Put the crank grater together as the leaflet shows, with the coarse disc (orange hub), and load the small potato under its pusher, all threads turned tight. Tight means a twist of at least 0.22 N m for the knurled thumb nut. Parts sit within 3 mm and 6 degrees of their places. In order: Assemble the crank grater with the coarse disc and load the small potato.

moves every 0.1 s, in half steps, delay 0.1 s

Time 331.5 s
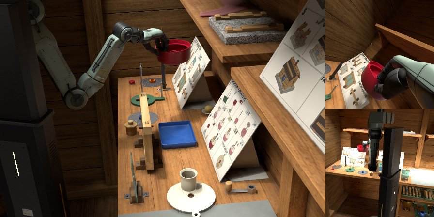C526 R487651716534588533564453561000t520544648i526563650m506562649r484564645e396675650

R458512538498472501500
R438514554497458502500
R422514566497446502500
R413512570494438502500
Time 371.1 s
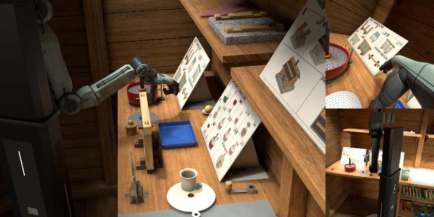C526 R491707708503598518583487555115t519488648i530623650m508623650r487549579e391679645

R519496427496500498500t500510501i500492500m500488500
R527494401494498499500t500510500i501492499m500495500
R530492387493498500500t500510500i501491499m500495500
R529490383492500499500t500502500i501500500
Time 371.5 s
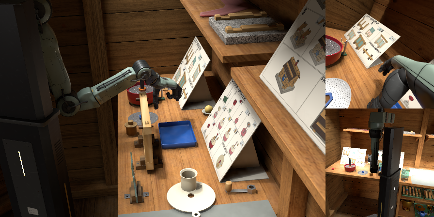C526 R495706691504599515582488556094t520499649i531613650m508612650r487549579e391679642

R528490381492500499500t500507501i500498501m500493500r500500498
R528492381492498499500t500502500i500498500m500498500r500500501
R527492380490498497500t500505500i499496500m500499500r500499500
R527492380489500498500t500509500i499495500m500497500r500500497
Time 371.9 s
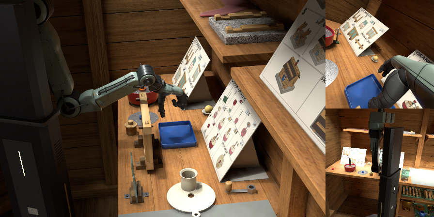C526 R502704661506599509581490558083t520505649i531608650m508607650r487548580e395678638

R525492381490500500500t500499500i500500499m500501500r500500501
R522492380490498500500r500500501
R519492380489498498500i500502500
R519492380489498498500
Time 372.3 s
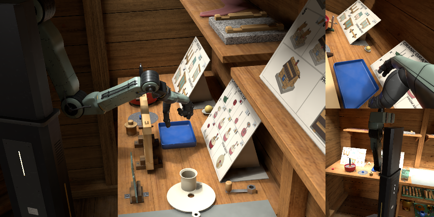C526 R506703637507600503581493559083t520505649i531608649m508607650r487548579e401677633

R518494378489498498500
R517496379489500495500i500499500
R515496381489500495500
R512496380488498497500
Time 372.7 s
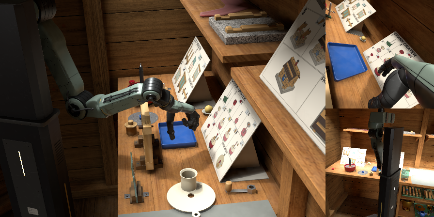C526 R510701606510599496580495560084t520504649i530607650m508608650r487548579e410673622

R509500380486496495500
R509504380484498492500
R506512382481498491500
R502522390480496490500
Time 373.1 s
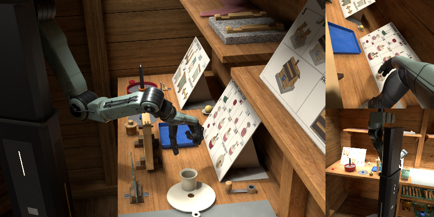C526 R512702582514598487578497562084t520504649i530607650m508608650r487548579e414669614

R498530412482496488500
R496532444483496490500
R497526472486498495500
R500512493493500497500
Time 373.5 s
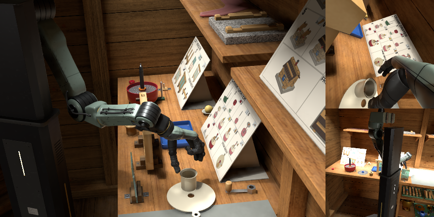C526 R512709564522594475576500565084t520504649i530607650m508608650r487548579e414668608

R500502500
hold
hold
hold
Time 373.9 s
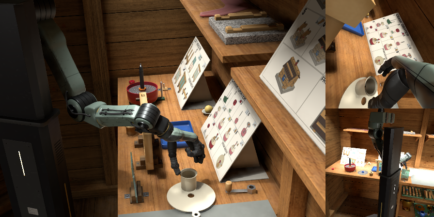C526 R512709564522594474576500565084t520504649i530607650m508608650r487548579e413668608

hold
R501516502t500502500i500497500m500496500
R500534500t500503500i500495500m500495500
R498542501t500503500m500495500
R498544501t500503500i500495500m500495500
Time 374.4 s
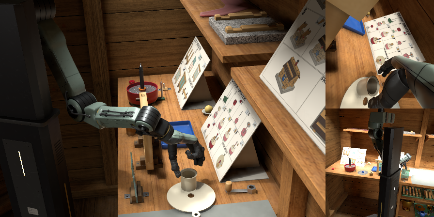C526 R512714564522594474576500565078t520506649i530604650m508604650r487548579e413668609

R498538501t500503500i500495500m500495500
R500530500t500503500i500495500m500495500
R500518500t500503500i500495500m500495500
R500510500t500503500i500495500m500495500
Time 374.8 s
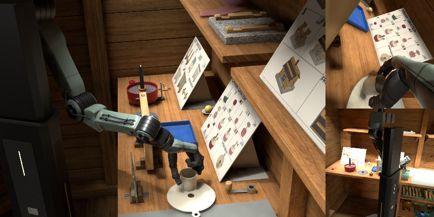C526 R512721564522594474576500565070t520509649i530598650m508598650r487548579e412668609

R500504500t500503500i500495500m500495500
Rt500504500i500495500m500495500
Rt500504500i500495500m501495500
Rt500504500i500495500m501495500
